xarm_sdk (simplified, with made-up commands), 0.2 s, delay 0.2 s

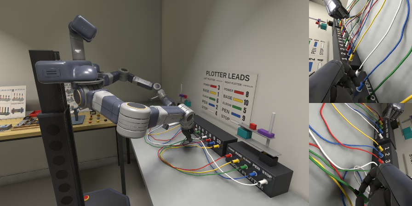R 566 -231 55, 35 -11 -93, 27 96 -1, 1, tips 17 36 107, 19 57 108, 7 45 63, -10 43 57, -22 41 51. L 635 168 77, 51 -2 -86, 1 100 -2, 11, tips 17 -28 106, 18 -66 108, 6 -43 74, -10 -40 66, -21 -39 59. Base. Camera 154 -912 486, 29 92 -27, 95 -30 -1
right.set_servo_cartesian([566.3, -231.0, 54.6, -179.2, 21.7, 164.5])
right.set_gripper_position(5)
right.move_thumb(17.0, 35.5, 106.6)
right.move_index(18.9, 57.1, 108.5)
right.move_middle(6.5, 45.0, 63.5)
right.move_ring(-9.9, 42.8, 56.5)
right.move_little(-21.6, 41.2, 51.2)
left.set_servo_cartesian([635.0, 167.6, 77.4, -178.8, 30.5, 179.8])
left.set_gripper_position(100)
left.move_thumb(17.1, -28.1, 106.2)
left.move_index(17.5, -65.6, 107.6)
left.move_middle(5.8, -43.3, 74.0)
left.move_ring(-9.9, -40.5, 65.5)
left.move_little(-21.4, -38.8, 59.1)
base.move(0.0, 0.0, 0.0)

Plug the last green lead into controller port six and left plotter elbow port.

right.set_servo_cartesian([535.3, -269.9, 47.9, -179.6, 20.8, 148.3])
right.set_gripper_position(4)
right.move_thumb(18.8, 45.0, 102.1)
right.move_index(20.3, 47.6, 103.0)
right.move_middle(6.5, 45.0, 62.5)
right.move_ring(-10.0, 42.9, 56.4)
right.move_little(-21.6, 42.3, 51.2)
left.set_servo_cartesian([579.7, 184.6, 101.4, -178.3, 30.1, 180.1])
left.set_gripper_position(90)
left.move_thumb(17.1, -29.1, 106.1)
left.move_index(17.4, -65.1, 107.6)
left.move_middle(5.7, -43.4, 74.2)
left.move_ring(-10.0, -40.6, 65.1)
left.move_little(-21.0, -38.8, 59.2)
base.move(-0.2, 0.0, 0.0)
